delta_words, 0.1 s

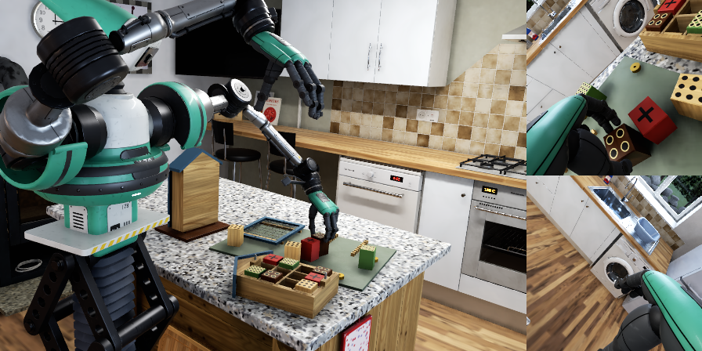R 48 82 899, 0 100 0, 89 0 -46, 96, tips 15 -12 123, 21 106 124, 4 106 125, -13 107 122, -28 104 102. L 208 534 1480, 0 100 0, -64 -1 76, 46, tips 15 -15 125, 24 -78 126, 6 -74 126, -10 -40 66, -21 -39 59. Base. Camera 608, 1 23 97, 100 -5 0

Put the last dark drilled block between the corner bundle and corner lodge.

R right 0 L down 3 close 9t500496500i500507500m500506500r500500499l500500499 B500500500
